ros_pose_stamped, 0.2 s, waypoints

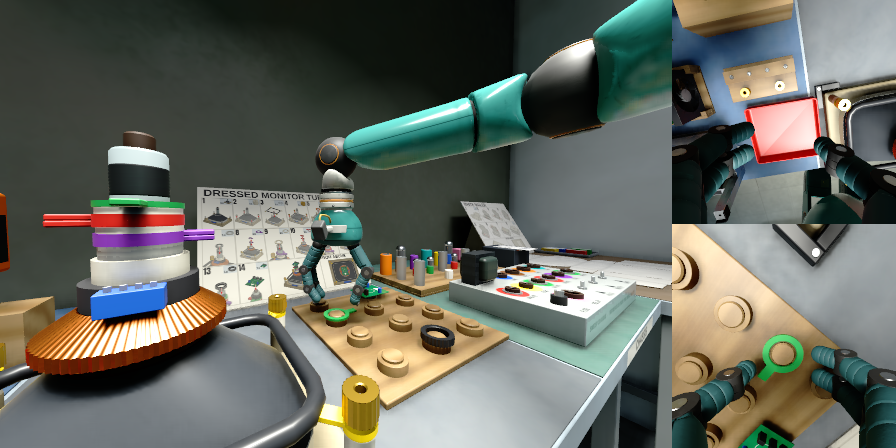R 570 -58 58, 0 0 -100, 41 91 0, 49, tips 0 -34 146, 12 32 146, -12 33 147. L 346 333 228, 0 0 -100, 17 -99 0, 53, tips 0 36 145, 12 -34 146, -12 -35 147. Base. Head -7 2. Camera 183 -11 195, 99 -12 -4, -12 -99 0
right_pose: {position: {x: 0.5703, y: -0.0582, z: 0.0582}, orientation: {x: -0.208, y: -0.978, z: -0.001, w: 0.001}}
right_gripper: {position: 0.0492}
right_thumb: {thumb_x: 0.0000, thumb_y: -0.0338, thumb_z: 0.1457}
right_index: {index_x: 0.0115, index_y: 0.0324, index_z: 0.1464}
right_middle: {middle_x: -0.0115, middle_y: 0.0326, middle_z: 0.1468}
left_pose: {position: {x: 0.3456, y: 0.3329, z: 0.2281}, orientation: {x: 0.997, y: 0.083, z: -0.002, w: 0.000}}
left_gripper: {position: 0.0530}
left_thumb: {thumb_x: 0.0000, thumb_y: 0.0357, thumb_z: 0.1453}
left_index: {index_x: 0.0115, index_y: -0.0342, index_z: 0.1465}
left_middle: {middle_x: -0.0115, middle_y: -0.0348, middle_z: 0.1468}
base: {forward: 0.0000, left: 0.0000, turn_left: 0.000}
head: {pan: -0.121, tilt: 0.036}

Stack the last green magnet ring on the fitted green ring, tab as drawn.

right_pose: {position: {x: 0.5692, y: -0.0591, z: 0.0392}, orientation: {x: -0.208, y: -0.978, z: -0.002, w: 0.001}}
right_gripper: {position: 0.0497}
right_thumb: {thumb_x: 0.0000, thumb_y: -0.0340, thumb_z: 0.1457}
right_index: {index_x: 0.0115, index_y: 0.0323, index_z: 0.1465}
right_middle: {middle_x: -0.0115, middle_y: 0.0329, middle_z: 0.1469}
left_pose: {position: {x: 0.3457, y: 0.3328, z: 0.2282}, orientation: {x: 0.997, y: 0.083, z: -0.002, w: 0.000}}
left_gripper: {position: 0.0537}
left_thumb: {thumb_x: 0.0000, thumb_y: 0.0353, thumb_z: 0.1454}
left_index: {index_x: 0.0115, index_y: -0.0337, index_z: 0.1465}
left_middle: {middle_x: -0.0115, middle_y: -0.0342, middle_z: 0.1469}
base: {forward: 0.0000, left: -0.0001, turn_left: 0.000}
head: {pan: -0.120, tilt: 0.037}
